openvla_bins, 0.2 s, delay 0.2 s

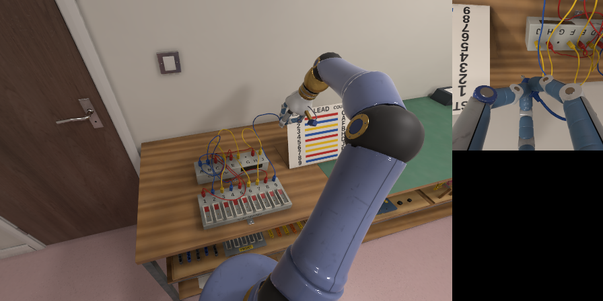R 218 -107 767, -24 49 84, -94 -32 -8, 2, tips 0 -3 142, 11 3 145, -11 4 145. Base. Head -15 44. Camera 1509, 0 -72 -69

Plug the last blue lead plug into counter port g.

99 146 145 126 118 148 27 128 127 129 128 129 128 128 129 128 128 128 128 128 128
